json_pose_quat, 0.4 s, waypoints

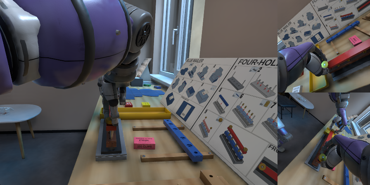R 459 -113 106, 0 1 -100, -4 100 1, 22, tips 8 27 124, 25 64 125, 6 64 125, -10 43 56. L 463 112 107, 0 0 -100, -100 -4 0, 24, tips 15 -26 125, 23 -65 126, 6 -64 126, -10 -43 56. Base. Camera 448 -521 247, 18 97 -19, 98 -18 4
{"right": {"position": [0.459, -0.113, 0.106], "rotation": [0.000, 0.020, -1.000, -0.006], "gripper": 0.022, "thumb": [0.008, 0.027, 0.124], "index": [0.025, 0.064, 0.125], "middle": [0.006, 0.064, 0.125], "ring": [-0.010, 0.043, 0.056]}, "left": {"position": [0.463, 0.112, 0.107], "rotation": [0.001, 0.720, -0.694, 0.002], "gripper": 0.024, "thumb": [0.015, -0.026, 0.125], "index": [0.023, -0.065, 0.126], "middle": [0.006, -0.064, 0.126], "ring": [-0.010, -0.043, 0.056]}, "base": [0.000, 0.000, 0.000]}

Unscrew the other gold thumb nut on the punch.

{"right": {"position": [0.459, -0.114, 0.106], "gripper": 0.034, "thumb": [0.014, 0.022, 0.124], "index": [0.024, 0.071, 0.126], "middle": [0.006, 0.071, 0.126], "ring": [-0.010, 0.042, 0.061]}, "left": {"position": [0.463, 0.111, 0.107], "rotation": [0.001, 0.719, -0.695, 0.001], "gripper": 0.036, "thumb": [0.015, -0.021, 0.125], "index": [0.023, -0.071, 0.125], "middle": [0.006, -0.072, 0.126], "ring": [-0.010, -0.041, 0.062]}}
